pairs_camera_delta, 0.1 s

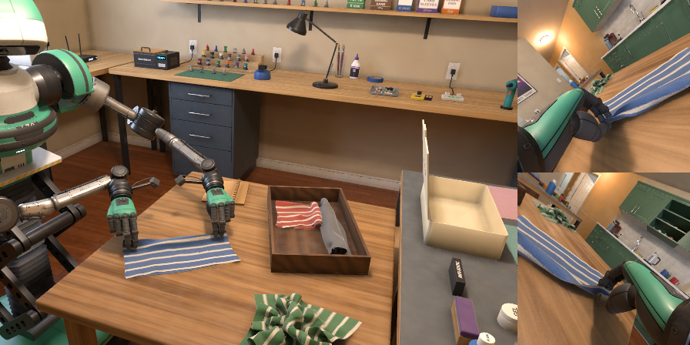R -355 199 1115, 13 99 -6, 30 -10 -95, 0, tips 16 40 123, 24 54 125, 6 53 125, -10 43 56, -22 42 51. L -121 177 1184, 11 99 -7, -30 10 95, 0, tips 16 -40 123, 24 -55 125, 6 -54 125, -10 -42 56, -22 -42 51. Base. Camera 1425, 4 -91 -42

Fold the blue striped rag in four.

R: position x=+1 y=+0 z=-1 thumb thumb_x=+1 thumb_y=+10 thumb_z=-3 index index_x=-2 index_y=-6 index_z=-2 middle middle_x=+0 middle_y=-4 middle_z=-2 ring ring_x=+0 ring_y=-1 ring_z=+1 little little_x=+1 little_y=-1 little_z=+1 | L: position x=+0 y=+0 z=+0 thumb thumb_x=+0 thumb_y=-9 thumb_z=-4 index index_x=-2 index_y=+5 index_z=-2 middle middle_x=+0 middle_y=+4 middle_z=-3 ring ring_x=+0 ring_y=+0 ring_z=+0 little little_x=+0 little_y=+0 little_z=+0 | base forward=+0 left=+0 turn_left=+0.0
